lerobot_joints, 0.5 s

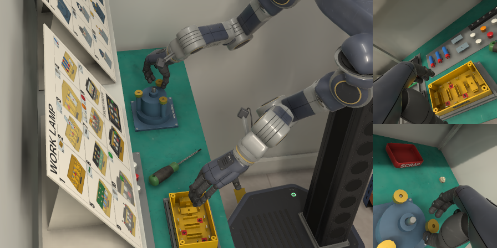R joints 51 35 -75 109 -3 -110 77, 453 -259 880, 0 0 -100, 58 -81 0, 33, tips 15 22 125, 23 69 126, 6 70 126, -10 40 66, -21 39 60. L joints -49 39 76 125 -18 -100 -44, 425 247 939, 0 0 -100, -100 0 0, 96, tips 15 12 123, 21 -106 124, 4 -106 125, -13 -107 122, -28 -104 102. Torso joints 581. Base. Camera 794 1168 2146, -21 -68 -70, -96 27 3
{"right_j1.pos": 51.0, "right_j2.pos": 34.7, "right_j3.pos": -75.4, "right_j4.pos": 109.1, "right_j5.pos": -2.8, "right_j6.pos": -110.1, "right_j7.pos": 77.2, "right_grip.pos": 34, "right_thumb_x.pos": 15.3, "right_thumb_y.pos": 21.8, "right_thumb_z.pos": 124.8, "right_index_x.pos": 23.4, "right_index_y.pos": 69.1, "right_index_z.pos": 125.5, "right_middle_x.pos": 6.3, "right_middle_y.pos": 69.9, "right_middle_z.pos": 125.7, "right_ring_x.pos": -9.8, "right_ring_y.pos": 39.9, "right_ring_z.pos": 66.1, "right_little_x.pos": -20.9, "right_little_y.pos": 39.4, "right_little_z.pos": 59.7, "left_j1.pos": -49.2, "left_j2.pos": 39.4, "left_j3.pos": 76.5, "left_j4.pos": 124.8, "left_j5.pos": -17.8, "left_j6.pos": -99.8, "left_j7.pos": -43.8, "left_grip.pos": 100, "left_thumb_x.pos": 15.1, "left_thumb_y.pos": 12.0, "left_thumb_z.pos": 123.1, "left_index_x.pos": 21.1, "left_index_y.pos": -105.7, "left_index_z.pos": 124.2, "left_middle_x.pos": 4.0, "left_middle_y.pos": -106.2, "left_middle_z.pos": 125.3, "left_ring_x.pos": -12.5, "left_ring_y.pos": -106.9, "left_ring_z.pos": 121.5, "left_little_x.pos": -28.1, "left_little_y.pos": -104.4, "left_little_z.pos": 102.2, "t1.pos": 581.2, "forward.pos": 0.0, "left.pos": 0.0, "turn_left.pos": 0.0}

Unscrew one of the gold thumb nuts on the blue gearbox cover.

{"right_j1.pos": 52.8, "right_j2.pos": 34.5, "right_j3.pos": -76.4, "right_j4.pos": 109.9, "right_j5.pos": -2.2, "right_j6.pos": -108.5, "right_j7.pos": 74.7, "right_grip.pos": 11, "right_thumb_x.pos": 16.0, "right_thumb_y.pos": 42.3, "right_thumb_z.pos": 119.0, "right_index_x.pos": 22.5, "right_index_y.pos": 58.0, "right_index_z.pos": 122.6, "right_middle_x.pos": 6.3, "right_middle_y.pos": 58.7, "right_middle_z.pos": 121.8, "right_ring_x.pos": -9.9, "right_ring_y.pos": 40.9, "right_ring_z.pos": 64.1, "right_little_x.pos": -20.9, "right_little_y.pos": 39.4, "right_little_z.pos": 57.7, "left_j1.pos": -49.2, "left_j2.pos": 39.4, "left_j3.pos": 76.5, "left_j4.pos": 124.9, "left_j5.pos": -17.8, "left_j6.pos": -99.8, "left_j7.pos": -43.8, "left_grip.pos": 100, "left_thumb_x.pos": 15.1, "left_thumb_y.pos": 12.0, "left_thumb_z.pos": 123.1, "left_index_x.pos": 21.1, "left_index_y.pos": -105.7, "left_index_z.pos": 124.2, "left_middle_x.pos": 4.0, "left_middle_y.pos": -106.2, "left_middle_z.pos": 125.3, "left_ring_x.pos": -12.5, "left_ring_y.pos": -106.9, "left_ring_z.pos": 121.6, "left_little_x.pos": -28.1, "left_little_y.pos": -104.4, "left_little_z.pos": 102.2, "t1.pos": 581.2, "forward.pos": 0.2, "left.pos": -0.2, "turn_left.pos": 0.0}
